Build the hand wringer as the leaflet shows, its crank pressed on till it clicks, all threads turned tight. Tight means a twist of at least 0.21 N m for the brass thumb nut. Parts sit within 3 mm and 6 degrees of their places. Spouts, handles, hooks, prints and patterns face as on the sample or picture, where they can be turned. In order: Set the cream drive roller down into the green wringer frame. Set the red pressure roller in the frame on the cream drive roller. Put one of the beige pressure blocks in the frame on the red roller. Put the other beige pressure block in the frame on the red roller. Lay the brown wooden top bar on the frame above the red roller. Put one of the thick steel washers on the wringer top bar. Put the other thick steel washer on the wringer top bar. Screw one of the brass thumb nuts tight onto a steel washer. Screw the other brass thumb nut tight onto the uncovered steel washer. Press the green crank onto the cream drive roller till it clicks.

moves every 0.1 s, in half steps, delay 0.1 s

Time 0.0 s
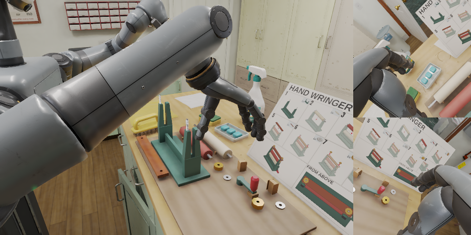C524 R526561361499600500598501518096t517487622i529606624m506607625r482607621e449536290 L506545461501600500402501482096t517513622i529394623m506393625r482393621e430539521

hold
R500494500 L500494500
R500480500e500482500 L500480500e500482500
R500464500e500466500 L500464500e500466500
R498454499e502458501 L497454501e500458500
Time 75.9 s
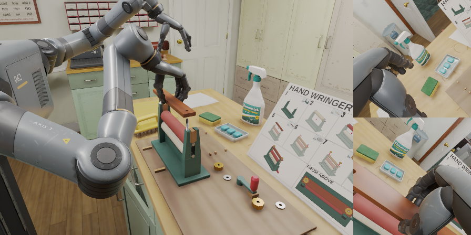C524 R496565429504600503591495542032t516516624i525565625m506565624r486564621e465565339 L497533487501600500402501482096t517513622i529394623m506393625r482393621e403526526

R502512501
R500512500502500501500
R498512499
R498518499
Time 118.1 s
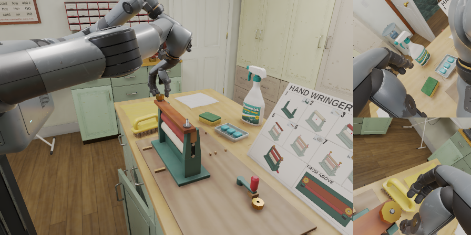C524 R485572463505600494426507567041t515518623i526575625m506575625r487540566e469518371 L497533487501600500402500482096t517513622i529394623m506393625r482393621e403526526

R493494457510500511500e513504442
R493494471510500511500
R497498488
hold
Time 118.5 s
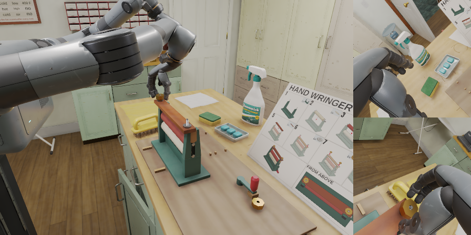C524 R484571454499600500426499567041t517518623i526575625m506575625r487540566e472519359 L497533487501600500402501482096t517513622i529394623m506393625r482393621e403526526

hold
hold
hold
R501498498500496500500t500503500i500497500m500497500
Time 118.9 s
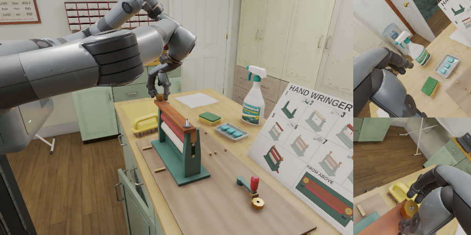C524 R484571454499600500426499567041t517518623i526575625m506575625r487540566e472519359 L497533487501600500402501482096t517513622i529394623m506393625r482393621e403526526

R501498498502490501500t500505500i500495500m500495500
R500500500501488503500i500495500m500495500
R500502500499490502500t500504500i500495500m500495500
R500502500500494500500t500504500i500495500m500495500
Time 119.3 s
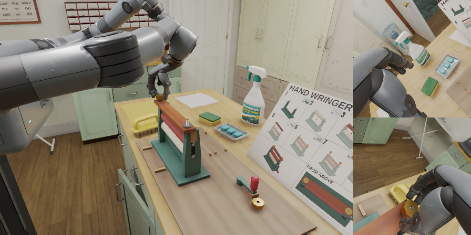C524 R484571454498600501422498563033t517521624i526571625m506571625r487540566e472520361 L497533487501600500402501482096t517513622i529394623m506393625r482393621e403526526

Rt500504500i500495500m500495500
Rt500504500i500499500m500494500
R501500498500504500500t501505499i500497499m500497499
R501500498498524499500t502518495i499490497m500491496r500500498
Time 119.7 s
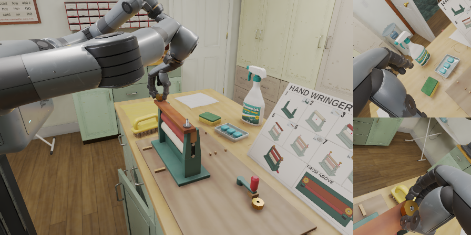C524 R484571454498600501420498560026t517525624i525567625m506567625r487540566e472520362 L497533487501600500402501482096t517513622i529394623m506393625r482393621e403526526

R501500498498548499500t503525492i499487496m500488494r500500497e501476454
R501498498500560500500m500489495
R499498497500560500500t503524492i499486496m500489495r500500497
R498498499500560500500t503527490i499485495m500487494r500500497e488452457
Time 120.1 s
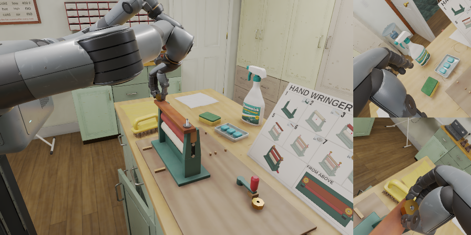C524 R484571454498600500442499581022t516527623i525567624m506565624r487540564e472516354 L497533487501600500402501482096t517513622i529394623m506393625r482393621e403526526

R500498500501560498500t504530488i499483494m500485493r500500497
R500498500501560498500t505531487i499482494m500484493r500500497
R500498500501560498500e470426489
R500498500500562500500t506531488r500501497
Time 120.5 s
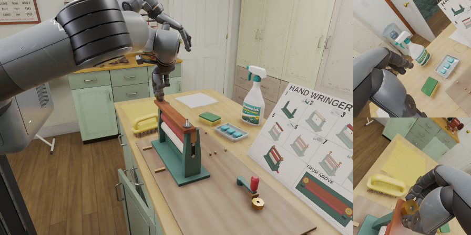C524 R484571454499600500483500598022t515527623i525566624m506565624r487540560e469505347 L497533487501600500402501482096t517513622i529394623m506393625r482393621e403526526

R501498498500562500500
R501498498500560500500e445410534
R500498500500560500500r500501499
R500498500500562500500
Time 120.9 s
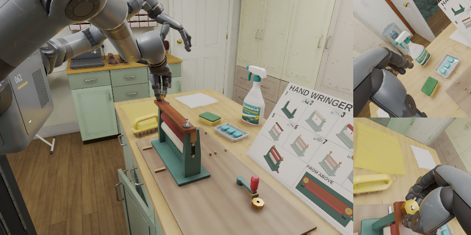C524 R483571455499600500527500596022t515527623i525566624m506565624r487541557e459487351 L497533487501600500402500482096t517513622i529394623m506393625r482393621e403526526

R500498500500562500500
R500498500500562500500
R500498500500562500500
R499498502501558498500t511531488r500501500
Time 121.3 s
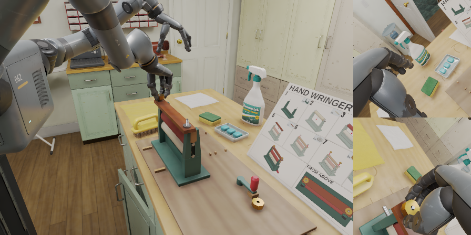C524 R483571455499600500566501575021t512528623i525565624m506565624r487542557e452478358 L497533487501600500402501482096t517513622i529394623m506393625r482393621e403526526

R499496502501552498500e481490537
R499496502500536500500
R499498502500520500500
Rt514532488
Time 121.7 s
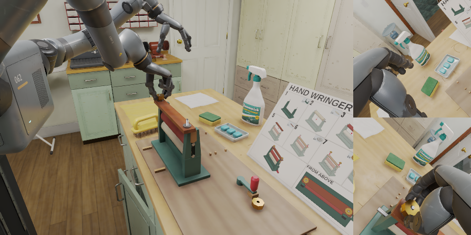C524 R483571455499600500588500547021t511528622i525565624m506565624r486543557e449477365 L497533487501600500402501482096t517513622i529394623m506393625r482393621e403526526

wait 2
Rt515532487
Rt512525492i499488496m500488495
Rt504509499i500496499m500496499
Rt500499500i500501500m500501500
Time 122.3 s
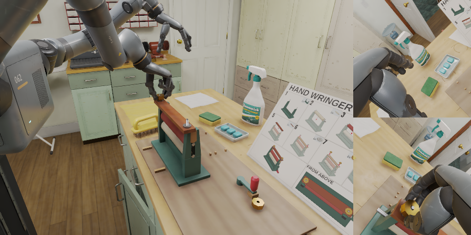C524 R483571455499600501589500545021t511527623i525565624m506565624r486543557e449477365 L497533487501600500402501482096t517513622i529394623m506393625r482393621e403526526

Rt500499500i500501500
Rt501499500i500502500m500502500
Rt501499500i500502500m500502500
R498496499t502495500i501506500m500506500r500499501
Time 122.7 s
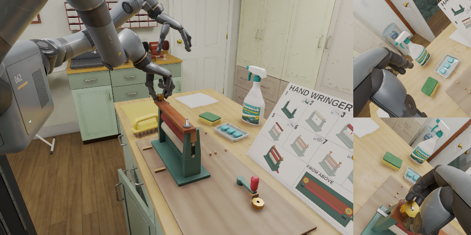C524 R483571455499600501590500544026t510525623i525567624m506567624r486543557e449477365 L497533487501600500402501482096t517513622i529394623m506393625r482393621e403526526

R500486500t505489500i501511500m500511500r500499505
R503474497t505486500i501514500m500514500r500499505
R516466479500502500500t504491500m500509500r500499505
R533466456500506500500r500499505e495486458
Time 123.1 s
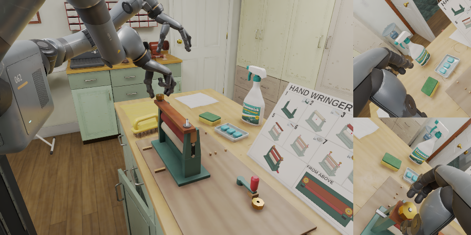C524 R484568455499600500590500544047t514515623i526578624m506578625r487542561e448476364 L497533487501600500402501482096t517513622i529394623m506393625r482393621e403526526

R552488433499508502500m500501500r500499504e501494450
R565508420499508502500r500499503e509504445
R570518413500508500500e513510442
R573516412500510500500e513510442
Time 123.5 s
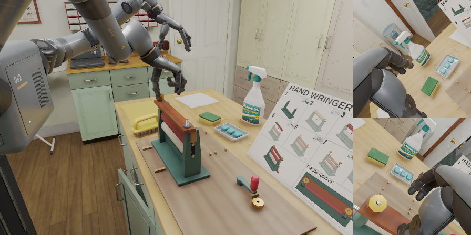C524 R494565442499600500592501539055t516510623i527583624m506582625r487541566e448475354 L497533487501600500402501482096t517513622i529394623m506393625r482393621e403527526

R570512413500510500500e509512445
R570508413498510499500e508516444
R570504413498510499500e514530434
R571502411500510500500e518542425
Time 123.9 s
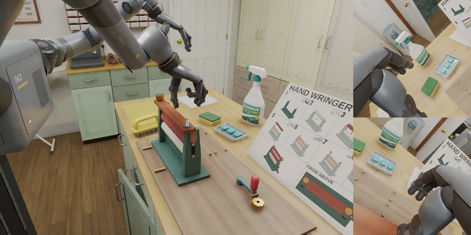C524 R509568423499600500595501533055t516510623i527583624m506582625r487540566e451478341 L497533487501600500402501482096t517513622i529394623m506393625r482393621e403526526

R573500412500510500500e513542431
R573500412500510500500
R570498413500510500500e503534449
R569498415499510497500e503532455
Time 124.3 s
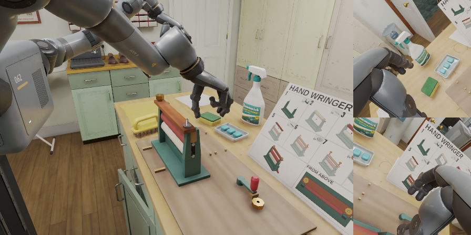C524 R525568403499600500597501525055t516510623i527583624m506582625r487540566e453486327 L497533487501600500402501482096t517513622i529394623m506393625r482393621e403526526

R570500413498510499500e501524468
R570506413500510500500e503520479
R567528420500508500500
R560550430501508498500e518544484
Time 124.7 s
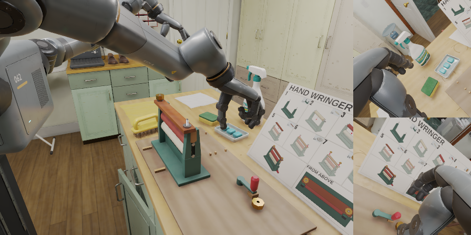C524 R540569384499600500598501518055t516510623i527583624m506582625r487540566e454492319 L497533487501600500402501482096t517513622i529394623m506393625r482393621e403526526

R544576447e524552487
R529598465498504499500
R516608479
R509610489501502498500 L499500502
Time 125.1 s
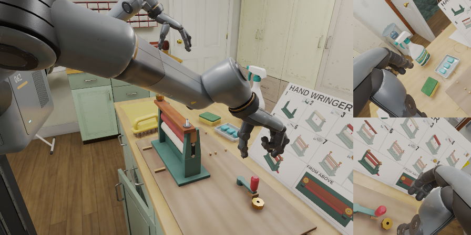C524 R550585372499600500599501514055t516510623i527583624m506582625r487540566e459502318 L497533487501600500402501482096t517513622i529394623m506393625r482393621e403526526

R508604493e524552511
R506590492
R504562495
R501538498
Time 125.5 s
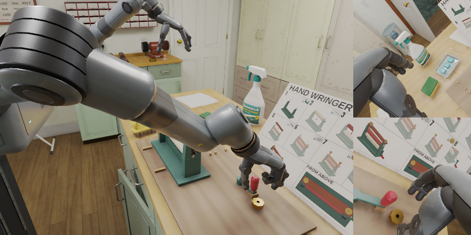C524 R552607369499600500599501513055t516510623i527583624m506582625r487540566e464513320 L497533487501600500402501482096t517513622i529394623m506393625r482393621e403527526

R501518498
R501506498
hold
hold
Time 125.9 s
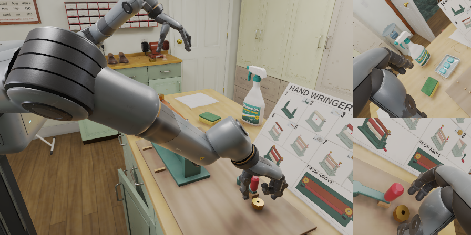C524 R552612369500600500599500513055t516510623i527583624m506582625r487540566e465517320 L497533487501600500402501482096t517513622i529394623m506393625r482393621e403526526

R499510502t501504500i500497500m500497500
R499520502t501506500i499495500m500495500
R499526502i499495500m500495500
R500526500t500504500i500495500m500495500
